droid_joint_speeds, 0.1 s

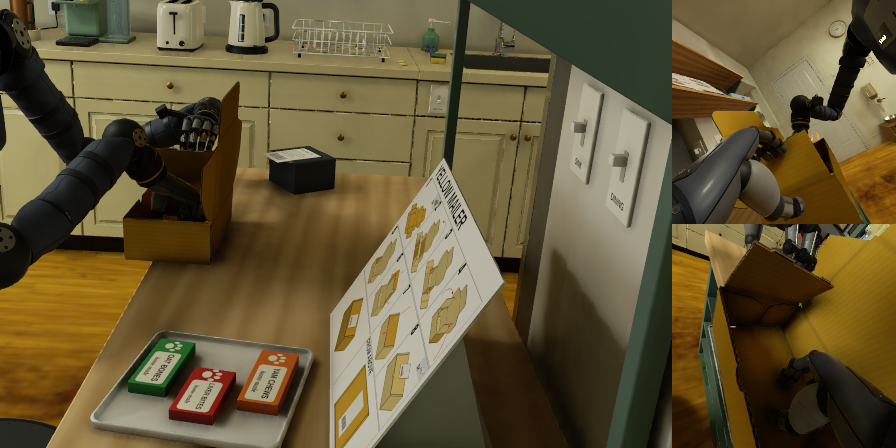R joints 45 27 -58 116 38 -80 29, 467 -15 878, -2 -1 -100, 77 64 -2, 30, tips 15 24 124, 24 69 126, 6 70 125, -10 40 66, -21 39 59. L joints 19 25 1 97 110 -88 -58, 458 146 973, -3 -75 -66, -10 66 -74, 66, tips 15 -6 124, 21 -87 125, 4 -88 125, -12 -88 121, -27 -89 109. Torso joints 678. Base. Camera 752 -1356 1425, 1 94 -35, 100 1 5

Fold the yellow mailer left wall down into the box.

[0.00, 0.00, 0.00, -0.01, 0.00, 0.01, -0.01, 0.57, 0.000, 0.000, 0.000, 0.000, 0.000, 0.000, 0.000, 0.000, 0.000, 0.000, 0.000, 0.000, 0.000, 0.000, 0.000, 0.21, 0.02, -0.48, 0.11, -0.58, 0.02, -0.02, 0.30, 0.000, 0.000, 0.000, 0.000, 0.000, 0.000, 0.000, 0.000, 0.000, 0.000, 0.000, 0.000, 0.000, 0.000, 0.000, 0.000, 0.000, 0.000, 0.00]
